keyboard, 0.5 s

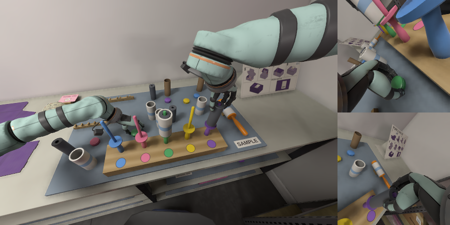R 158 258 266, 0 100 -2, 89 0 45, 29, tips 13 17 104, 18 59 105, 3 59 105. L -163 456 297, 0 100 0, -98 0 -20, 32, tips 13 -16 104, 18 -61 105, 3 -61 105. Base. Head 3 36. Camera 1304, -1 73 68, 100 1 0

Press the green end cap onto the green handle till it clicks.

R> a1 f5 x14 thumb 0 -2 0 L> r8 x15
